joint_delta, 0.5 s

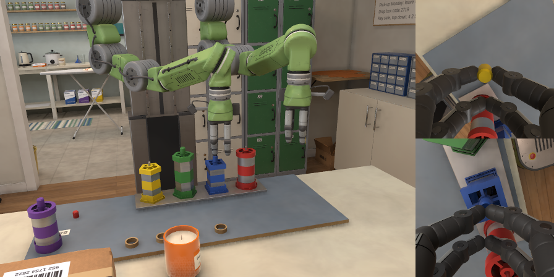R joints -39 7 54 46 129 136 5, 463 109 1004, 0 0 -100, -96 29 0, 0, tips 18 -6 146, 18 8 146, -18 6 146, -18 -7 146. L joints 13 -4 76 35 127 138 -97, 532 304 1041, 0 0 -100, 85 -53 0, 9, tips 19 12 146, 18 -13 146, -18 -4 146, -18 7 146. Torso joints 832. Base. Camera 1380 -141 1335, -93 21 -30, 23 97 -3

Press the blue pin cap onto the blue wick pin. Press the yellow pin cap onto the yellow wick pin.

R557449609483442579384525t500485501i500512501m500514501r500487501 L424431544543473535550491t500491496i500513494m500514493r500486493 B500500500
